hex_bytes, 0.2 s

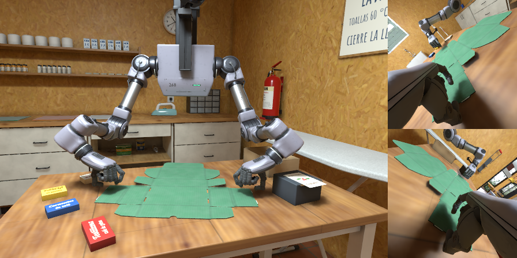R -303 360 811, 14 99 -7, 99 -14 -1, 23, tips 15 20 108, 23 73 110, 5 43 74, -11 40 66, -27 38 60. L 202 360 802, -14 99 -6, 99 14 -3, 24, tips 15 -20 108, 23 -73 110, 5 -44 75, -11 -40 66, -27 -37 59. Base. Camera 380, 0 17 98, 100 -2 0

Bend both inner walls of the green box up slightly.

7357A9877800800800C2E80080080080080080080080080080080080080080080072F85B879800800800C13800800800800800800800800800800800800800800800800800800
